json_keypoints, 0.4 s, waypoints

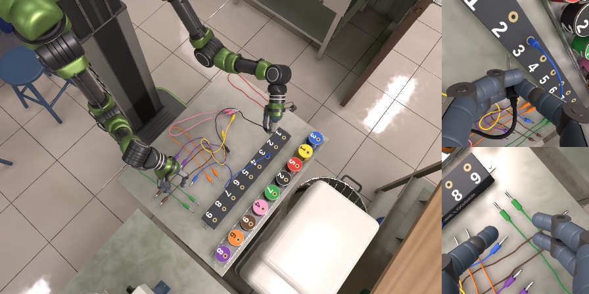R 560 -273 184, 38 -18 -91, -56 -83 -7, 35, tips 0 -27 146, 12 26 146, -12 26 146. L 684 149 182, 13 -30 -95, 69 -65 30, 0, tips 0 8 144, 12 -1 144, -12 -15 147. Base. Camera 855 -362 1369, -21 26 -94, 76 65 1
{"right": {"points": [515.0, -251.8, 293.4, 575.9, -250.1, 186.4, 545.0, -295.6, 182.4], "thumb": [0.0, -26.7, 145.5], "index": [11.5, 25.5, 146.3], "middle": [-11.5, 25.6, 146.3]}, "left": {"points": [667.5, 184.1, 295.3, 690.4, 142.1, 184.8, 676.6, 155.1, 178.7], "thumb": [0.0, 7.6, 143.7], "index": [11.5, -0.5, 143.9], "middle": [-11.5, -14.7, 146.7]}, "base": [0.0, 0.0, 0.000]}

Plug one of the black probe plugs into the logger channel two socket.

{"right": {"points": [514.8, -251.7, 293.5, 575.8, -250.0, 186.5, 544.8, -295.5, 182.4], "index": [11.5, 26.4, 146.3], "middle": [-11.5, 25.4, 146.2]}, "left": {"points": [745.9, 243.3, 238.6, 756.6, 175.8, 139.4, 738.0, 182.0, 135.2], "thumb": [0.0, -9.8, 134.8], "index": [11.5, 10.3, 138.8], "middle": [-11.5, 6.3, 137.7]}, "base": [-0.1, 0.2, 0.000]}
